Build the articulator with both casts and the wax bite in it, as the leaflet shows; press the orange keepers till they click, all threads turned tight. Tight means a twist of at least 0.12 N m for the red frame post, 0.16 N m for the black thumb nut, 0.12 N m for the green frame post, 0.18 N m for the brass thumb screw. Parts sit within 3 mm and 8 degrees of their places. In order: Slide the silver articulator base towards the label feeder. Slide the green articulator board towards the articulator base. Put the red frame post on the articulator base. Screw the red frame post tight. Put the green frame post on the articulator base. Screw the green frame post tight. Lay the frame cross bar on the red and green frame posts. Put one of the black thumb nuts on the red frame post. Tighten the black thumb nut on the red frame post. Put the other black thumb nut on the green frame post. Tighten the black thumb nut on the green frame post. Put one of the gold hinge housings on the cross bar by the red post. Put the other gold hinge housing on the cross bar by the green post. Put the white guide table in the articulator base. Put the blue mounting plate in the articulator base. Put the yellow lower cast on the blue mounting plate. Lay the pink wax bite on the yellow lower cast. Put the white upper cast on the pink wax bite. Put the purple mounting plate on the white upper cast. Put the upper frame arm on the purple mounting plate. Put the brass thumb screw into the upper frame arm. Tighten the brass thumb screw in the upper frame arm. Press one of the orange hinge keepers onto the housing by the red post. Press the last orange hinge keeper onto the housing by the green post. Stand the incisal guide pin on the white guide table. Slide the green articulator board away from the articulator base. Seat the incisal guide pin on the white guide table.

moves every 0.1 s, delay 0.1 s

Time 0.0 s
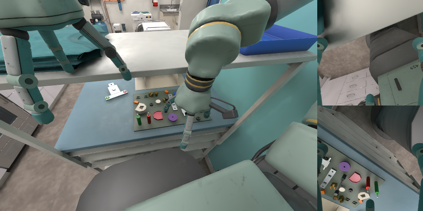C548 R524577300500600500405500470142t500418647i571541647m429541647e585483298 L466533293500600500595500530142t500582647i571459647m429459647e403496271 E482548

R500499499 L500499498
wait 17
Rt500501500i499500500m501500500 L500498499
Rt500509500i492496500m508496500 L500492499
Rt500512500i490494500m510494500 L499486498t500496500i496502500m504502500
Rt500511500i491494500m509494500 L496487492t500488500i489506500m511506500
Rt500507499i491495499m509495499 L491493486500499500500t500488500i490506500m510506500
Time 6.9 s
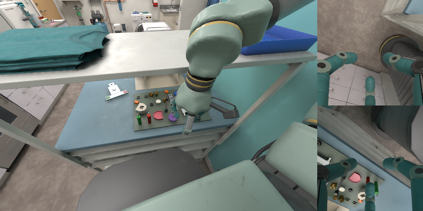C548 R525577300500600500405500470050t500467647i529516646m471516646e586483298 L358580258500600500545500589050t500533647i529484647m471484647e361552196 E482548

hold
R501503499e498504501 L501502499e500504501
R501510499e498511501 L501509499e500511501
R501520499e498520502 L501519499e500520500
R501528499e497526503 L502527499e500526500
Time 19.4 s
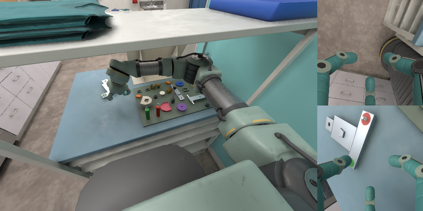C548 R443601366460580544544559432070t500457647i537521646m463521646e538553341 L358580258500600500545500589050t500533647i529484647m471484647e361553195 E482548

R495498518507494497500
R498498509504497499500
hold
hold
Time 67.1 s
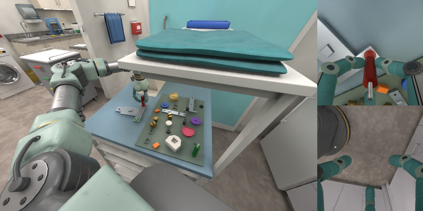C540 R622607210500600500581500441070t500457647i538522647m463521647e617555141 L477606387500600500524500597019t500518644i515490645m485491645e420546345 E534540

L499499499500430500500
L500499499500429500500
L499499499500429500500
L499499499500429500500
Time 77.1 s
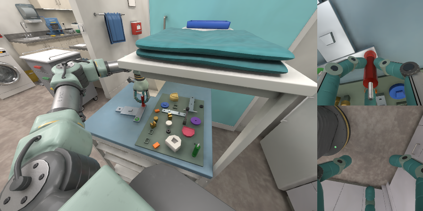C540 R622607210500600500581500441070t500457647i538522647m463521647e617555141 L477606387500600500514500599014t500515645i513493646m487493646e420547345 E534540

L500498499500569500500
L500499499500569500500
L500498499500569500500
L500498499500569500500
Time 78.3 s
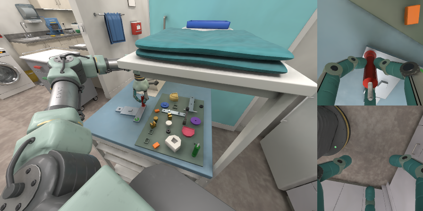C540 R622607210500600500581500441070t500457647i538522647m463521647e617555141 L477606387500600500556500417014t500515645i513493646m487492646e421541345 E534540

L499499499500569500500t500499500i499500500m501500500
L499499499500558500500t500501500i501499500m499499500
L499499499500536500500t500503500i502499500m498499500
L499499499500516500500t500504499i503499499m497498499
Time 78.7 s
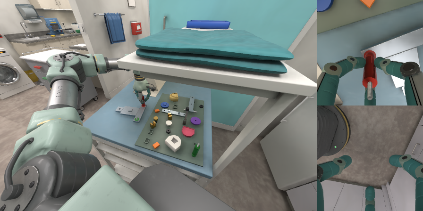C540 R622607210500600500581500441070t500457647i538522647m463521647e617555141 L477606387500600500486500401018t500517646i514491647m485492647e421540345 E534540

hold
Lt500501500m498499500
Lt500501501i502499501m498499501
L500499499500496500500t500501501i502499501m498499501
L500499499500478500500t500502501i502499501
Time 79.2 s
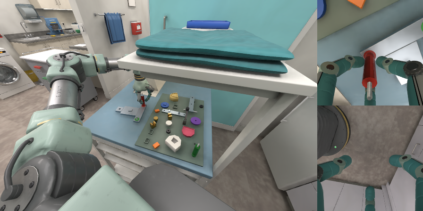C540 R622607210500600500581500441070t500457647i538522647m463521647e617555141 L477606387500600500478500402024t500520646i517490646m483490646e421540344 E534540

L499499500500457500500
L499499500500441500500
L499498499500434500500i501500500e501502501
L499498499500432500500
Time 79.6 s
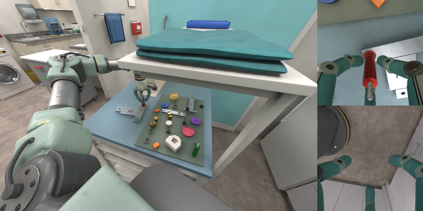C540 R622607210500600500581500441070t500457647i538522647m463521647e617555141 L477607387500600500516500401027t500522647i518489647m481489647e421541345 E534540

L499498499500432500500
L499499499500432500500
L499499499500432500500
L500499499501432500500
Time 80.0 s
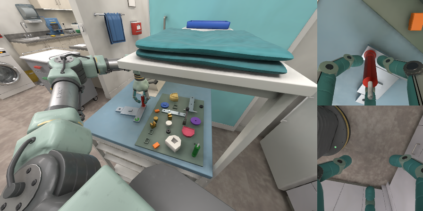C540 R622607210500600500581500441070t500457647i538522647m463521647e617555141 L477607387500600499581500442028t500522647i519489647m481489647e421542345 E534540

L500499499501432500500
L500499499501432500500
L499499499500432499500
L499499499500431500500e501504501
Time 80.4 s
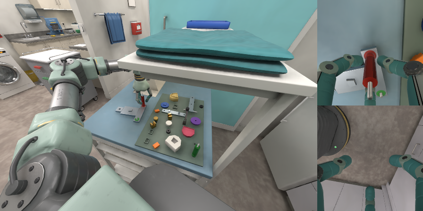C540 R622607210500600500581500441070t500457647i538522647m463521647e617555141 L477607387500600500599500516028t500522647i519489647m481489647e420544345 E534540

L499499499500431500500
L500498500500432500500
L500499499500432500500
L499499499500432500500
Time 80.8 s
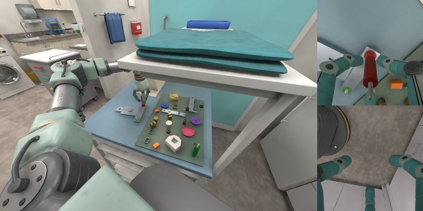C540 R622607210500600500581500441070t500457647i538522647m463521647e617555141 L477607387500600500558500582028t500522647i519489647m481489647e420546345 E534540

L499499499500432500500
L499498499500432500500
L499499499500432500500
L499499499500431500500e503503502
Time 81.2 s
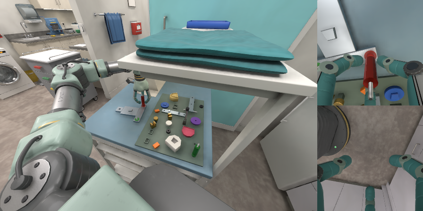C540 R622607210500600500581500441070t500457647i538522647m463521647e617555141 L477607387500600500483500599028t500522647i519489647m481489647e420548345 E534540

L499499499500431500500
L500498500501432500500
L500498500500432500500
L500499499500432500500
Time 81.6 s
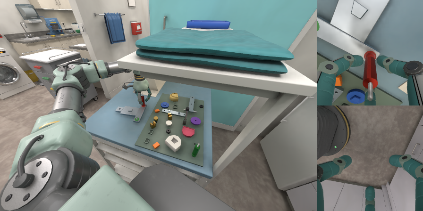C540 R622607210500600500581500441070t500457647i538522647m463521647e617555141 L477606387500600500418500557028t500522647i519489647m481489647e420549345 E534540

L500499499500432500500t500496500i496502500m504502500
L499499499500432500500t500495500
L499499499500435500500t500495500i495503500m505503500
L499499499500453500500t500495500i495503500m504503500
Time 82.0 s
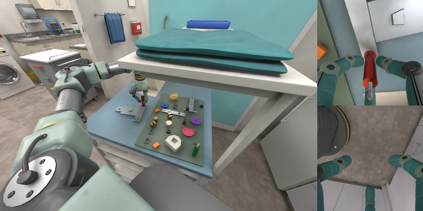C540 R622607210500600500581500441070t500457647i538522647m463521647e617555141 L477606387499600500402499482022t500519647i517490647m484491647e420552346 E534540

Lt500497499i496502498m504502498
Lt500494497i492504495m508505495
Lt500490495i487507492m513508492
Li487507493
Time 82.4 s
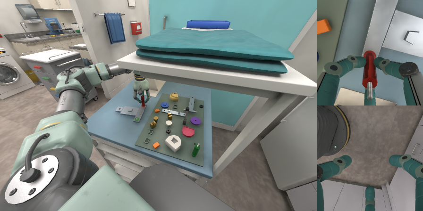C540 R622607210500600500581500441070t500457647i538522647m463521647e617555141 L477607387499600500417499444016t500515646i514492646m486492646e420553346 E534540

Li487506493
hold
hold
L499497499m512508493
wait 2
L499497499501521500500
L500498499500543500500
L500498499500561500500
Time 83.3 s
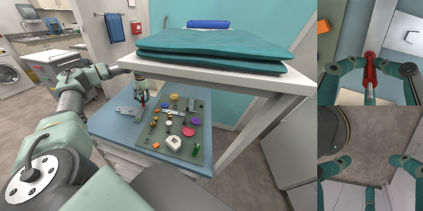C540 R622607210500600500581500441070t500457647i538522647m463521647e617555140 L477607386499600500415499448014t500515646i514492646m487492646e420553346 E534540

L500498499500567500500
L499498499500568499500
L499498499500568500500e500490499
L499498499500568500500
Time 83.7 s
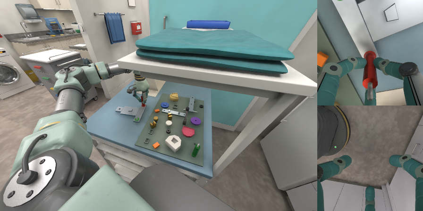C540 R622607210500600500581500441070t500457647i538522647m463521647e617555140 L477607386500600500402500518014t500515646i513492646m486493646e420551346 E534540

L500498499500568500500
L500498499500568500500
L500498499500568500500t500491495i489507494m514506493
L499498499500568500500
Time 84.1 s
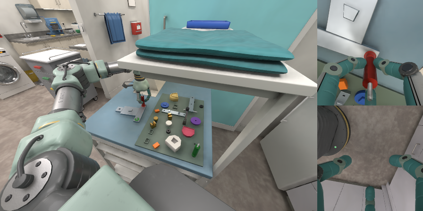C540 R622607210500600500581500441070t500457647i538522647m463521647e617555140 L477607387500600500443500582014t500515646i513492646m486493646e420548345 E534540

L499498499500568500500
L499498499500568500500
L499498499500568500500
L499498499500568500500
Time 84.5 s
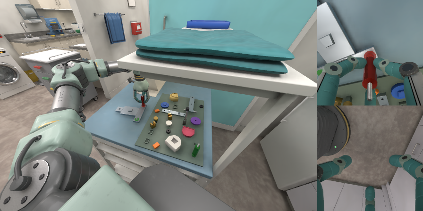C540 R622607210500600500581500441070t500457647i538522647m463521647e617555140 L477607387500600500518500598014t500515646i513492646m486493646e420547345 E534540

L499498499500568500500
L499498499500568500500
L499498499500568500500e502490499
L499498499500568500500
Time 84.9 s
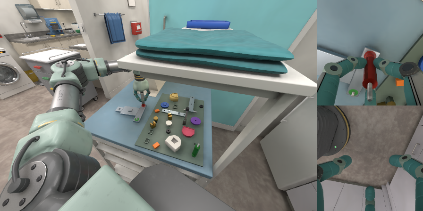C540 R622607210500600500581500441070t500457647i538522647m463521647e617555140 L477607387500600500582500557014t500515646i513492646m486493646e420545345 E534540

L499498499500568500500i490507494m514505493
L499498499500568500500
L499498499500568500500
L499498499500568500500
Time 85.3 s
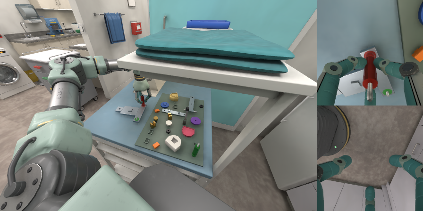C540 R622607210500600500581500441070t500457647i538522647m463521647e617555141 L477606387500600500598500482014t500515646i513493646m486493646e420542345 E534540

L499498499500568500500
L499498499500568499500
L499498499500568500500t500493497i492505496m510504495
L499498499500568500500t500498499i497502499m503501499
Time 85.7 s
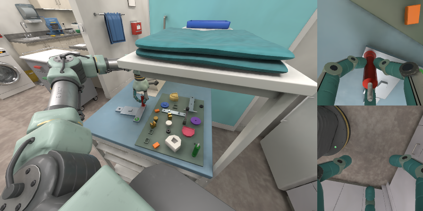C540 R622607210500600500581500441070t500457647i538522647m463521647e617555141 L477607387500600500557500418014t500515646i513493646m487492646e421541345 E534540

L500498499500565500500t500501500i501500500m499500500
L500498499500546500500t500502500i502499500m498499500
L499498499500525500500t500503500i502499500m497498500
Lt500504500i503499500
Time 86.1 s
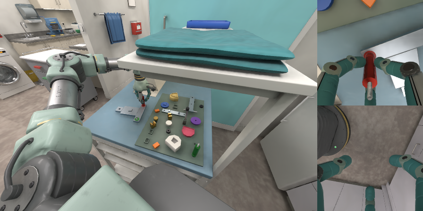C540 R622607210500600500581500441070t500457647i538522647m463521647e617555141 L477606387500600500488500401018t500517646i515492646m485492647e421539344 E534540

L499499499t500503500
Lt500502500i502499500m498499500
Lt500502500i502499500m498499500
Li501499500m498499500
Li501499500
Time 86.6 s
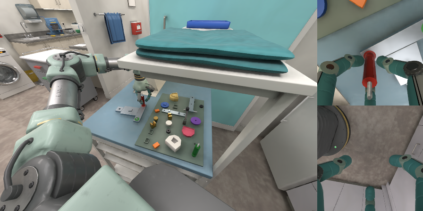C540 R622607210500600500581500441070t500457647i538522647m463521647e617555141 L477606387500600500480500402027t500522646i519490646m481490646e421539344 E534540

L499500499
hold
hold
hold
L500499499500478500500
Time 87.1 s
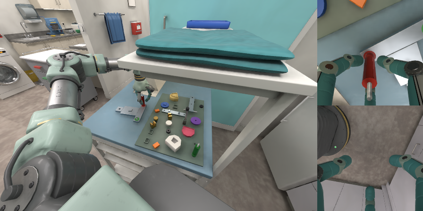C540 R622607210500600500581500441070t500457647i538522647m463521647e617555141 L477607387500600500480500402028t500522646i519489646m481489646e421539344 E534540

L500499499500456500500
L499499500500438500500
L499499500500432500500e501502501
L499498499500431500500
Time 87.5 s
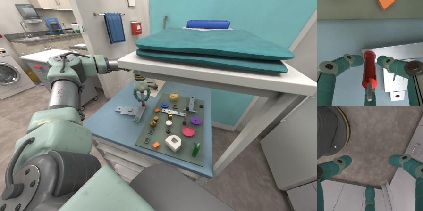C540 R622607210500600500581500441070t500457647i538522647m463521647e617555141 L477607387500600500528500404028t500522646i519489646m481489646e421540345 E534540

L500498499500431500500
L500498499500431500500
L499499499501430500500
L499499499501430500500
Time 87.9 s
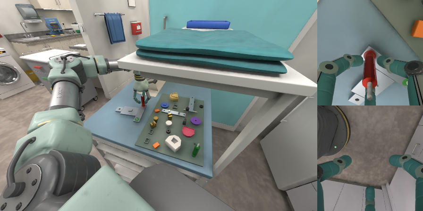C540 R622607210500600500581500441070t500457647i538522647m463521647e617555141 L477607387500600499588500453028t500522646i519489646m481489646e421542345 E534540

L499499499500430500500
L499499499500431499500
L499499499500431499500
L499499499500431500500
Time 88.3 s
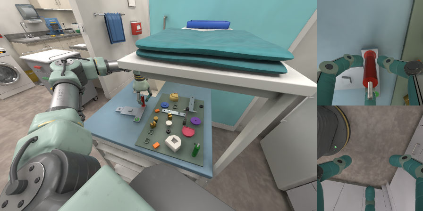C540 R622607210500600500581500441070t500457647i538522647m463521647e617555141 L477607387500600500595500532028t500522646i519489646m481489646e420544345 E534540

L500498499500430500500
L500499500500430500500e503503502
L499499499500430500500
L499499499500431500500
